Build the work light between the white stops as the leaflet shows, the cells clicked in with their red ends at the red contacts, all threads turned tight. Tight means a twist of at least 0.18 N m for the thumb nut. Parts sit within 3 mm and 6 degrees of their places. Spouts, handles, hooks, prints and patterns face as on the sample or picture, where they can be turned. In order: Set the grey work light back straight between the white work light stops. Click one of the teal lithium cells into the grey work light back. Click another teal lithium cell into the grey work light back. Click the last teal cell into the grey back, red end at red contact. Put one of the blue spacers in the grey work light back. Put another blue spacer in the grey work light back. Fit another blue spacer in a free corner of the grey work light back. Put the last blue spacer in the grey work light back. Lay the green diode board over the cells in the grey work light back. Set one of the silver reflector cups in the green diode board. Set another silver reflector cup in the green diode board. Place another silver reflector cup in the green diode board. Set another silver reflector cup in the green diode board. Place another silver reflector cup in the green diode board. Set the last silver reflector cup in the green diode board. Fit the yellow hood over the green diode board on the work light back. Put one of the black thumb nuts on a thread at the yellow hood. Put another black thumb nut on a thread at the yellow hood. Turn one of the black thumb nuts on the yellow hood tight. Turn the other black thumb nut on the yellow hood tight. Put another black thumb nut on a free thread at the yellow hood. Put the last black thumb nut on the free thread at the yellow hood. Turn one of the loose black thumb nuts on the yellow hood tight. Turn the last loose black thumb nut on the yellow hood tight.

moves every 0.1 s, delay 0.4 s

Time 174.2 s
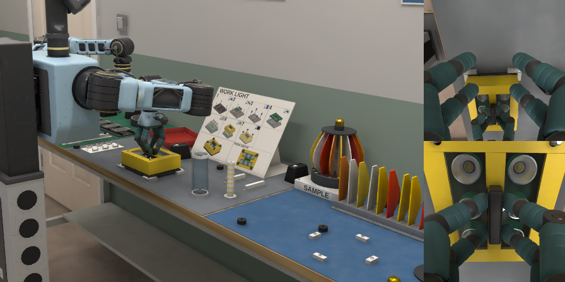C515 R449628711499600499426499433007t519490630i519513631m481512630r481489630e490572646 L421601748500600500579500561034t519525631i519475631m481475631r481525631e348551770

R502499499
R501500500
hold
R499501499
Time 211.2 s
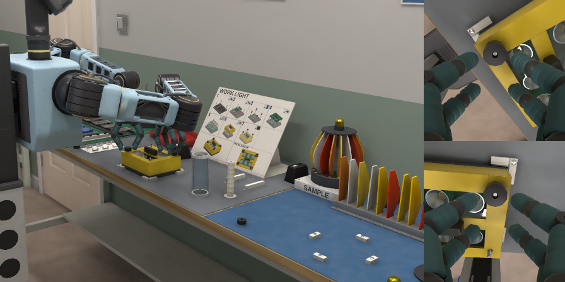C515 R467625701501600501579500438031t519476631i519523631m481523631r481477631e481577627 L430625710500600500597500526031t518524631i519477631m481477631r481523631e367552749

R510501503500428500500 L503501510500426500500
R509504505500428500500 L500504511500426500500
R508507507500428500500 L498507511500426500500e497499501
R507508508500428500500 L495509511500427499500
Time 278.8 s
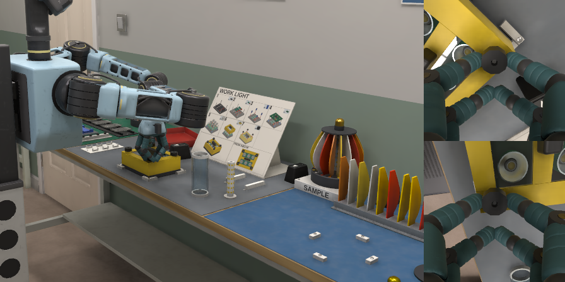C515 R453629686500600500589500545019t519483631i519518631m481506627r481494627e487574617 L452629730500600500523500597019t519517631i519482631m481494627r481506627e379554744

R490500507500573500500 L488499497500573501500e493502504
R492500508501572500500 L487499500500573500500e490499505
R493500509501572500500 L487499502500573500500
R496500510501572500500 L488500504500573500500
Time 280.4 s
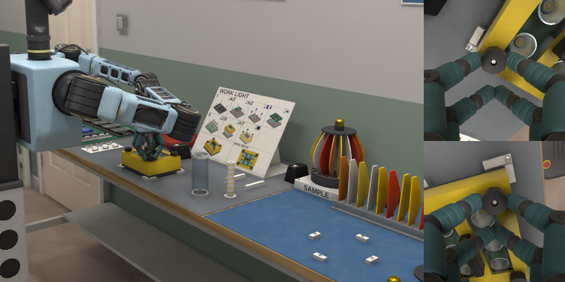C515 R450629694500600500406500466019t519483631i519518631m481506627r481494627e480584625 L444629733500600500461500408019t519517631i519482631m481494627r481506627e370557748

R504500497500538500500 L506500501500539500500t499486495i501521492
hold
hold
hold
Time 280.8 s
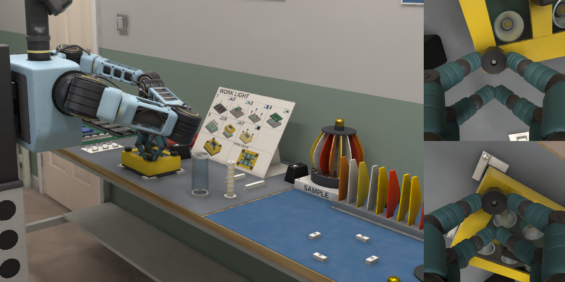C515 R454629694500600500411500546019t519483631i519517631m481506627r481494627e481586623 L446629735500600500406500466019t519517631i519482631m481494627r481506627e372558747

hold
R499500500
hold
hold
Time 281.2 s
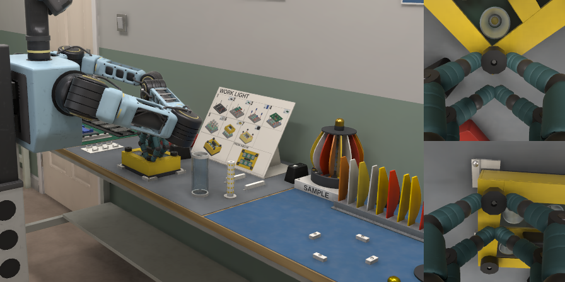C515 R455629693500600500431500572019t519482631i519517631m481506627r481494627e481587622 L448629736500600500400500500019t518517631i519482631m481494627r481506627e374559747

hold
Rt500513495i499483493m500494497r500506497 Lt500488495i501518493m500506497r500494497
R499499500500501500500t500505499i500493498m500497499r500503499 Lt500495499i500508498m500503499r500497499
Rt500499500i500501500m500501500r500499500 Lt500501500i500499500m500499500r500501500
R499499501501496500500t500497500i500503500m500503500r500497500 L499499500500496500500t500503500i500497500m500497500r500503500
R497496502501476500500t500496500i500505500m500505500r500495500 L496496499500477500500t500504500i500495500m500495500r500505500
R494492503500454500500t500495500i500506500m500510502r500489502 L492492498500456500500t500506500i500493500m500489502r500510502
R490489503500438500500i500503500m500511503r500488503 L489489495500439500500i500497500m500488503r500512503
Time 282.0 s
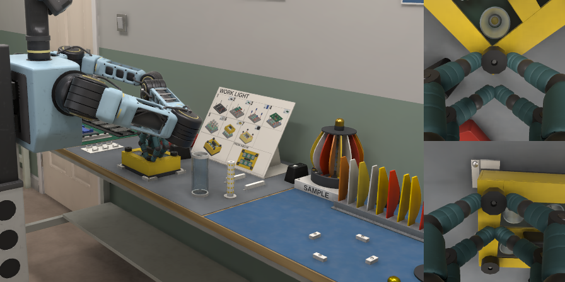C515 R455629693500600500432500573020t519481631i519518631m481507627r481494627e481587622 L448629736500600500400500500020t519518631i519482631m481494627r481507627e374559747

R488489502500431500500t500499500m500510503r500489503 L489489493500432500500t500502500m500489503r500510503
R488492500500428500500m500507502r500493502 L490492492500429500500m500493502r500507502e496492501
R488496498500427500500r500495501 L492496491500428500500m500496501r500504501
R489498496500427500500m500503501 L494498489500428500500t500499500m500497501r500503501
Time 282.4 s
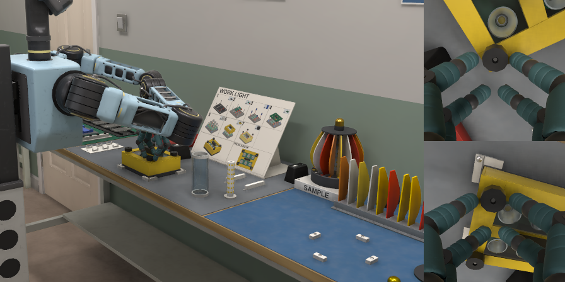C515 R454627694500600500413500549030t519476632i519523631m481514628r481487628e481586623 L447628736500600500404500471031t519523631i519476631m481487628r481514628e373558747

R490499494500427500500 L496499488500428500500
R491499492500428500500 L498499488500428500500
R492500490500428500500 L500500488500428500500
R494500488500428500500 L503500488500428500500e508495496
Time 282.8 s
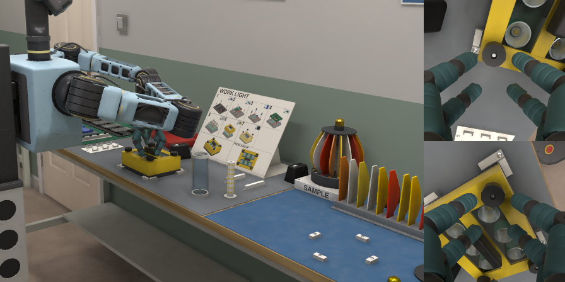C515 R450625694500600500404500471031t519476632i519523631m481522630r481478631e481582625 L444626733500600500454500411032t519524631i519476631m481478631r481522631e370556748

R497500488500427500500 L505500489500428500500
R499499487500427500500 L507499490500428500500
R502500487500427500500 L509499492500428500500
R504499488500427500500 L510499494500428500500
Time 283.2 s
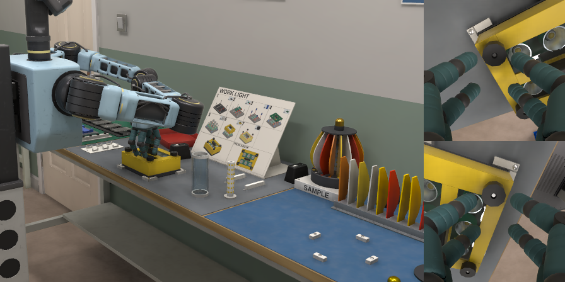C515 R447625692500600500456500410031t519476632i519523631m481523631r481477631e482579625 L443625730500600500533500405032t519523631i519476631m481477631r481523631e370555748

R505500489500427500500 L510500496500428500500
R507503491500428500500 L511503499500428500500e513497493
R509506493500428500500 L510506501500428500500
R510508495500427500500 L510507503500428500500
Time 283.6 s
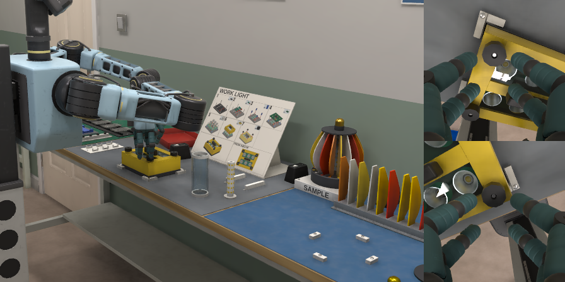C515 R447625688500600500536500407031t519476632i519523631m481523631r481477631e484576622 L446625727500600500591500459032t519523631i519476631m481477631r481523631e373553746

R510508496500431500500 L508508505500432500500
R507506498500450500500 L506506504500451500500
R504503499500472500500
L500501500501489500500
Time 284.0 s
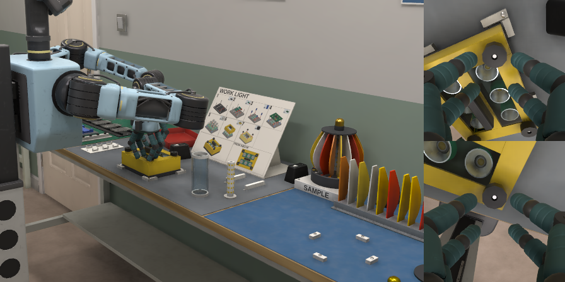C515 R450626685500600501593500463031t519476632i519523631m481523631r481477631e486574618 L450627727500600500592500538032t519523631i519476631m481477631r481523631e377553744

hold
hold
L499499499500500500500
Rt500506499i500495500m500495500r500504500 Lt500494500i500506500m500505500r500495500
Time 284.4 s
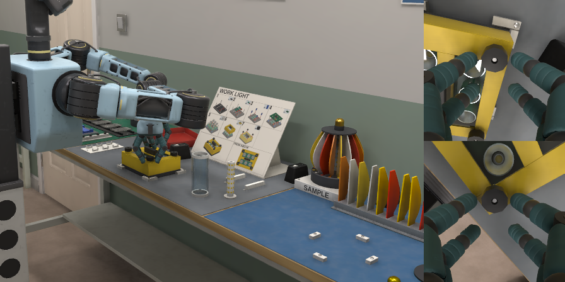C515 R452628685500600500599500515031t519476632i519523631m481523631r481477631e487574616 L452629728500600499561501579032t519523631i519476631m481477631r481523631e379553743

L500499500
R499500500t500506500i500495500m500495500 Lt500494500i500506500m500505500r500495500
Rt500502500i500499500m500495500r500504500 L499500500t500500499i500506500m500505500r500495500
R497500500500511500500t500499500m500495500r500504501 L498500498500511500500t500497499i500503499m500502499r500498499
R494500500500531500500 L495501496500530500500t500491497i500512496m500509497r500491497
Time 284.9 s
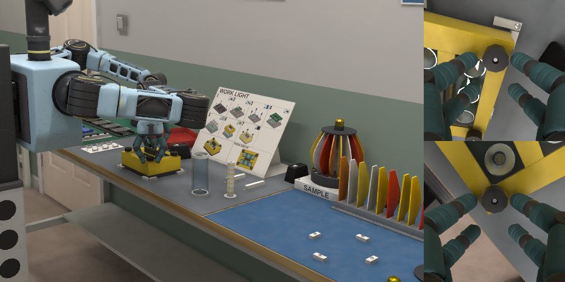C515 R452628685500600500599500517029t519477631i519522631m481522631r481477631e487574616 L452629728500600500560500580029t519522631i519477631m481477631r481522631e379553743

R492501501500549500500t500502500i500497500m500499500r500501500 L493500495500547500500t500485495i500520492m500517493r500483493
R490500502500560500500t500508497i500488496m500491496r500508496 L491500495500557500500t500482493i500525488m500521490r500479490
R490500503500564500500t500514495i500480492m500483492r500517492 L490499496500561500500m500515492r500485492
R490499505500565500500t500517493i500476489m500479489r500521490 L489499498500562500500t500483493i500525488m500512494r500488494e493501504
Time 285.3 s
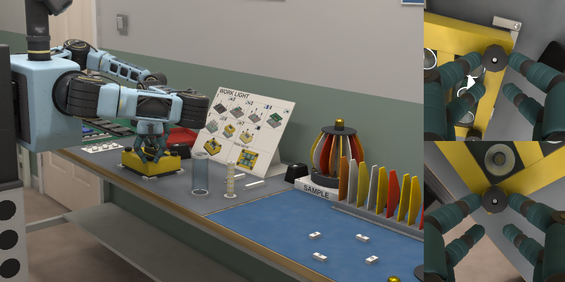C515 R452628685500600500599500514024t519481631i519521631m481516631r481482631e487574617 L452629728500600500562500578023t519520631i519481632m481483631r481517631e380553743

R491499506500566500500m500485493r500515493 L489499499500562500500e492499504
R493499507500566500500i500476489m500488494 L489499501500562500500
R494499509500566500500 L490499503499562500500
R496499509500566500500 L490499505499562500500
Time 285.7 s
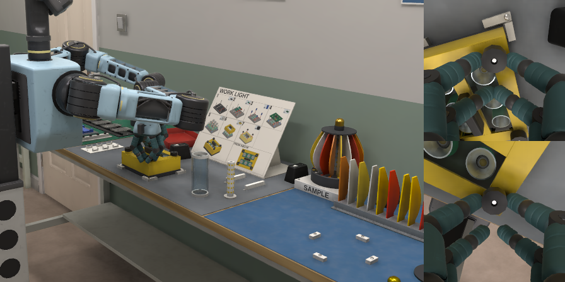C515 R450629685500600500590500456019t519482630i519518631m481507628r481490628e486576618 L450629727499600500595501532019t519517631i519482631m481494627r481506627e378554744

R498499510500566500500 L491499506500563500500
R500499510500566500500 L493499507500563499500
R501499508500555499500 L495499507500552499500
R500499505500535499500 L497499504500533500500
